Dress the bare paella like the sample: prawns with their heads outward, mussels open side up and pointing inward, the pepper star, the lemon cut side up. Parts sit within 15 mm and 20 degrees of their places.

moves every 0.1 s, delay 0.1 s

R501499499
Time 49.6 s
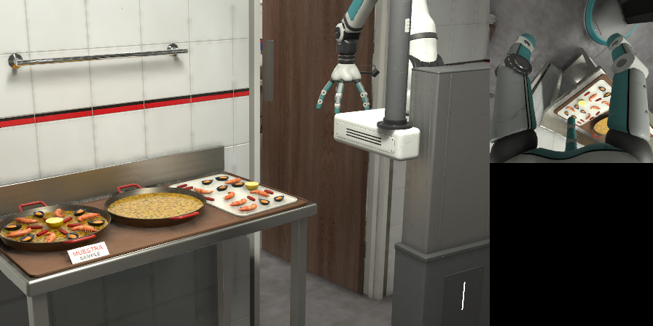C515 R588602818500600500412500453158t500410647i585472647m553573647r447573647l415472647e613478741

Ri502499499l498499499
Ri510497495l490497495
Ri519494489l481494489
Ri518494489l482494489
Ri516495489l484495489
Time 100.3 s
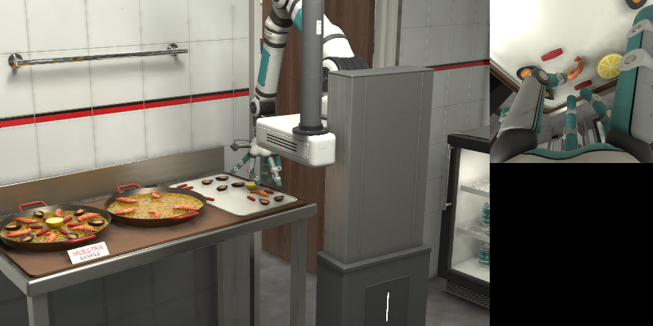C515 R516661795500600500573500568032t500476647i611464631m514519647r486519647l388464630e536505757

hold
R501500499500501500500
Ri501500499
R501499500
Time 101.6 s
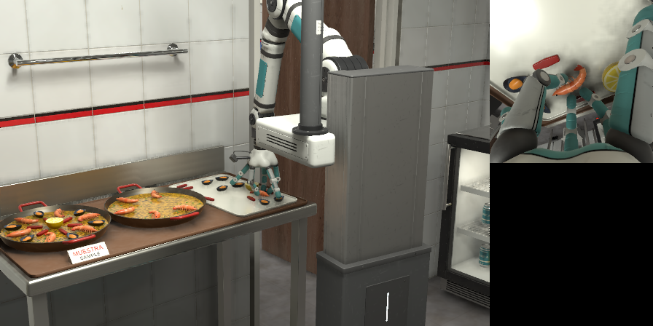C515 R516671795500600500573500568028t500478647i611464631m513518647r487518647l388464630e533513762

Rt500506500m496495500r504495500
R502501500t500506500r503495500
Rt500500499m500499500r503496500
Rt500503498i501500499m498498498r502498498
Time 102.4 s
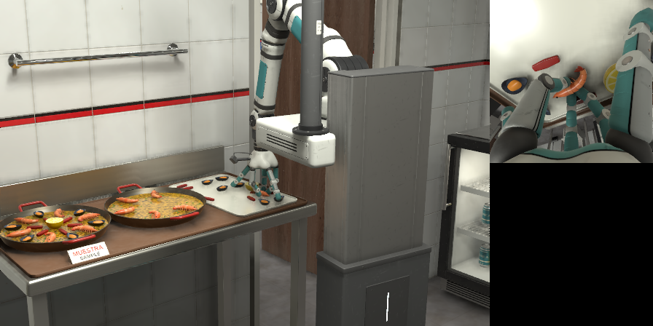C515 R516672795500600500573500568015t500485647i608465633m509513647r491512647l390464632e533514763

R501494500l502501502
R501489499
R500484498500499500500i498501502
R496480498500495500500
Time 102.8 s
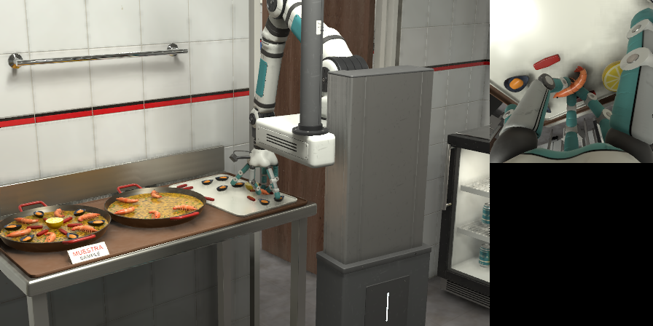C515 R516670795500600500573500568015t500485647i609465633m509513646r491513647l393465634e533512761

R491478496500491500500
R485480494500487500500i500500499r500498499
R479483492500484500500
R476489491500482500500
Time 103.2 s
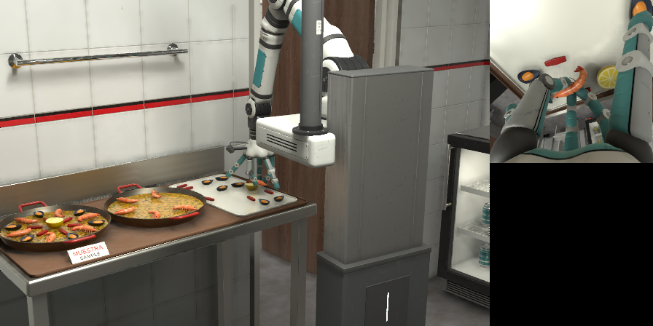C515 R512661793500600500564500577015t500485647i607465634m509513646r491513647l394466635e533506756

R474494490500482500500
R473497489500482500500
R474497489500482501500
R474498490499482501500
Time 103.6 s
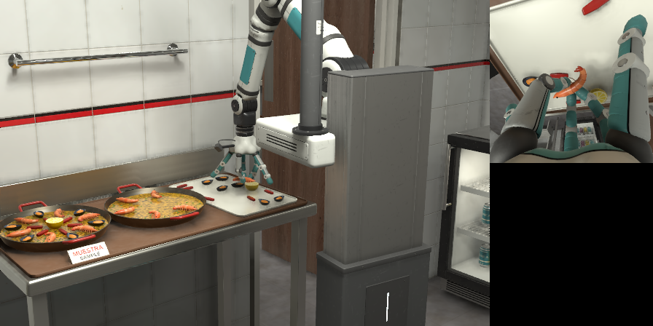C515 R500658789501600500540499591015t500485647i604466637m509513646r491513647l394466635e527504751

R474498490499483500500
R473499489500483500500
R473498489500482501500
R474498490500482501500
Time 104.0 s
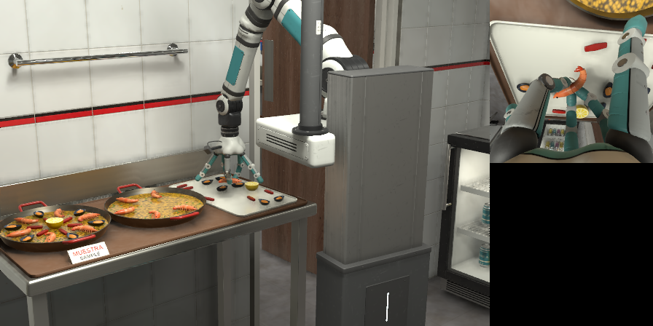C515 R486657784501600500511500599015t500485647i604466637m509513646r491513647l394466635e519506746

R474499490500483501500
R473500489500483500500
R473500490500482500500
R474500490500482501500
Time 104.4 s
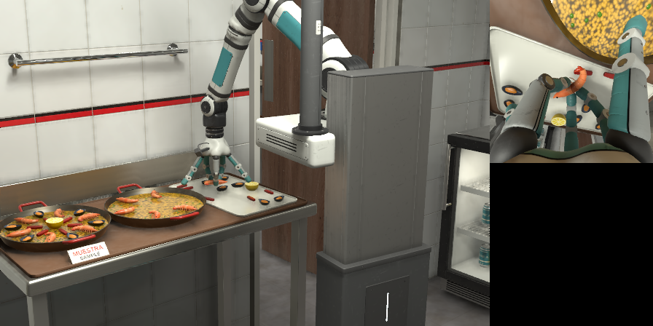C515 R475657780500600500487500599015t500485647i604466637m509513646r491513647l394466635e515508744

R474501490500482501500
R474501490500482500500
R474502490500483500500
R476503490500484501500
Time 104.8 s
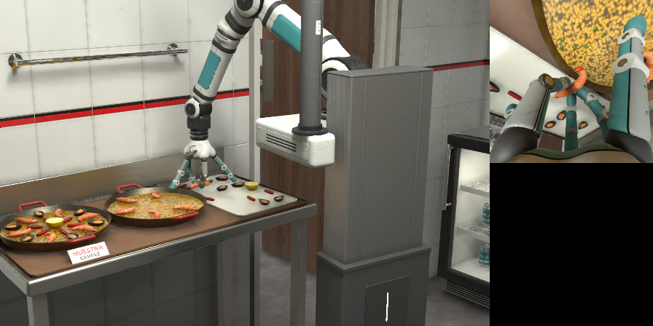C515 R463658776500600500460500592015t500485647i604466637m509513646r491513647l394466635e509511740

R478503491500485501500
R483502493500488500500
R488502494500492500500
R494500497500496501500
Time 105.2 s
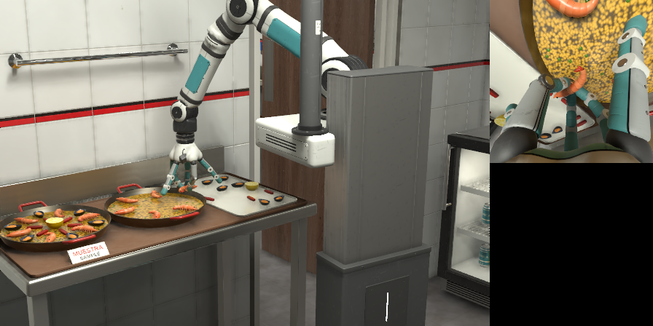C515 R452660772500600500441500580015t500485647i604466637m509513646r491513647l394466635e504516738

hold
hold
hold
hold
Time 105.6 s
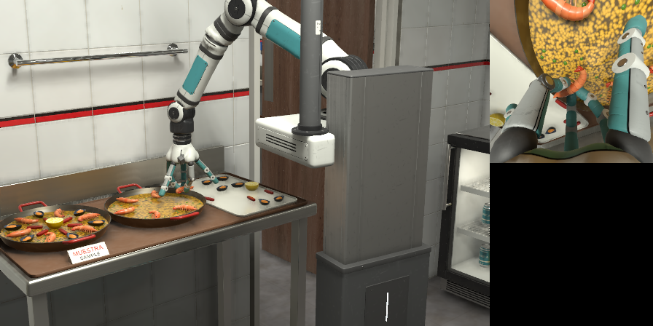C515 R451660771500600500438500578015t500485647i604466637m509513646r491513647l394466635e503516738

R500507499500501500500
R500515498500502500500
R500515499500502500500
R501510500
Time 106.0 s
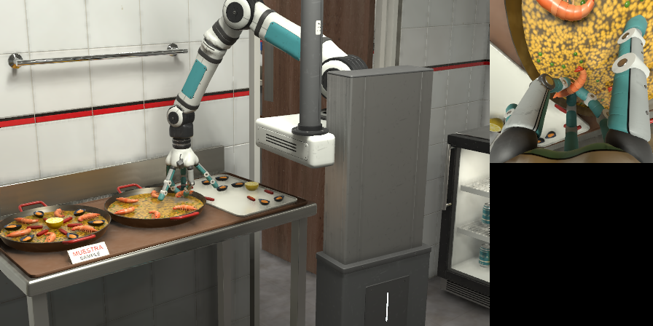C515 R450665771500600500439500580015t500485647i604466637m509513646r491513647l394466635e501520738

R502505500
R502502499500500500500i504499497m500499500
Rt500501500i501499499r500499500
Rt500499500i499500500m500501500r500501500
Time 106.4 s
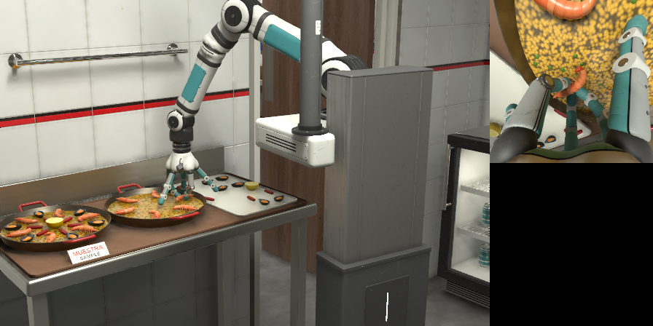C515 R450667771500600500440500580015t500485647i605466636m509513647r491513647l394466635e501521739

Ri499500501r499501500
Rt500499500m501501500
Rt500499500m501501500r499501500
Rt500497500i499501501m502503500r498503500
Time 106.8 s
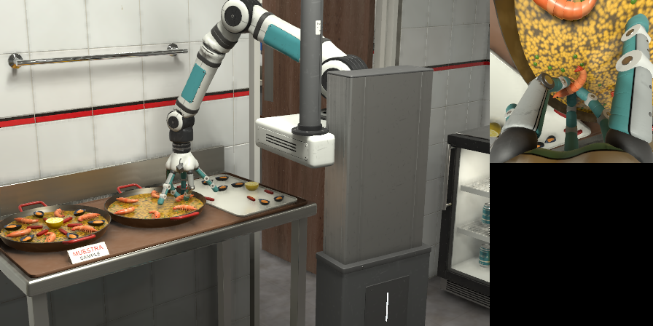C515 R450667771500600500440500580018t500483647i605466636m509514647r490514647l394466635e501521739

Rt500495500i502499498m503504500r497504500l498499498
Ri505498496l496498496
Ri507498494l495498495
Ri506498495l495499496
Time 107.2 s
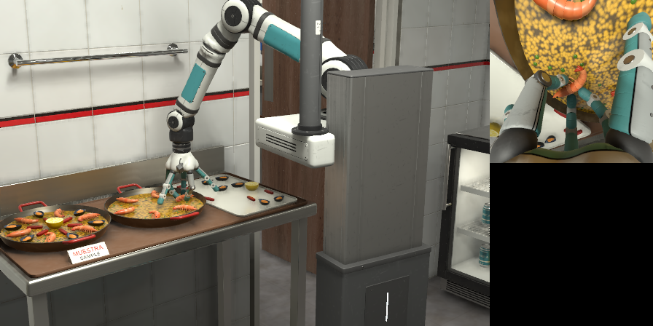C515 R450667771500600500440500580027t500478647i607465634m512517647r488517647l392465633e501521739

Rt500500499l497499497
Ri502499498
R502495500
R502489502l498499498
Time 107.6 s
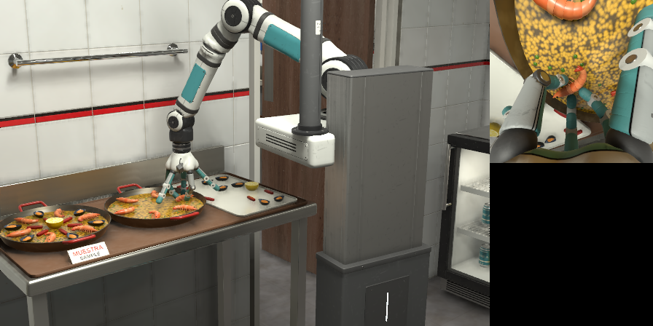C515 R450667771500600500440500580028t500478646i612464630m512518647r488518647l390464632e501521739

R505482508500501500500l498499498
R508479516500503500500t500498500i501500499m501501500r499502500
R514482530500506500500t500494500m503504500r496504500l496499496
R519488543500509500500t500493500m504505500r496506500l496499496
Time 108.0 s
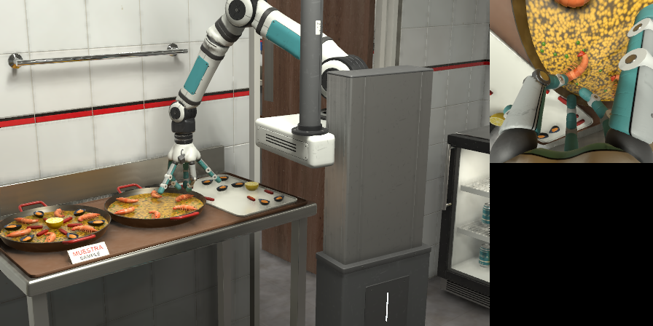C515 R452660776500600500442500582029t500477646i612464630m513518647r487518647l391464633e504517739

R521493549500510500500i502499498
R521497549500510500500
R521498548500510500500r499501500
R521498548501509500500i501500499
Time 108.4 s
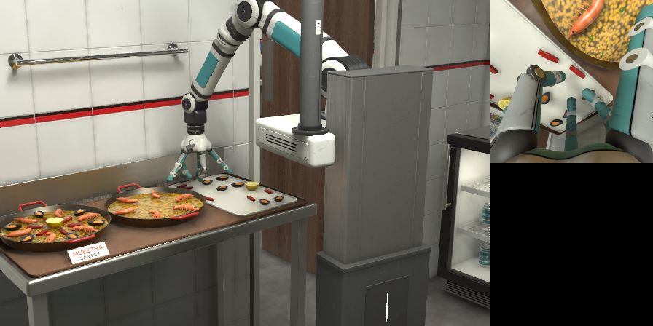C515 R461657798500600499455501589041t500471646i613463629m516523647r483523647l391464632e510519749

R521498548501509500500
R521500548501510500500
R521501548500510500500
R521502548500509500500
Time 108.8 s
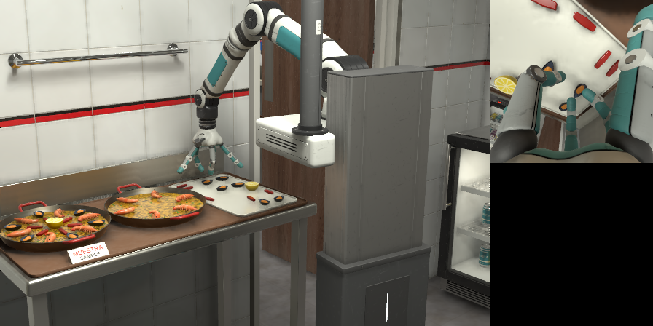C515 R470657819500600500469500595042t500471646i611464631m516523647r483523647l391464632e516525759

R520504545501509500500
R518506540501508500500i502499498
R514506530501506500500
R510505520501504500500
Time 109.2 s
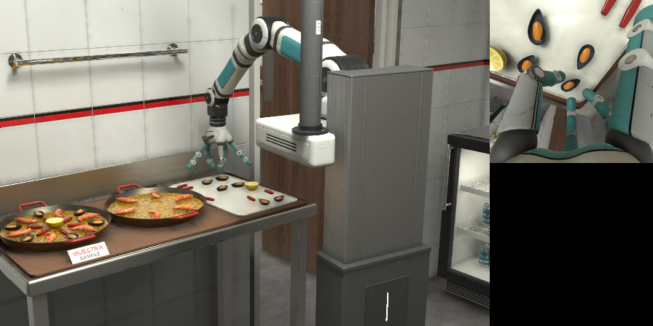C515 R478660838500600500481500598042t500471646i612464630m516523647r483524647l391464632e522536768

R506502510
R503500503500501500500
hold
hold
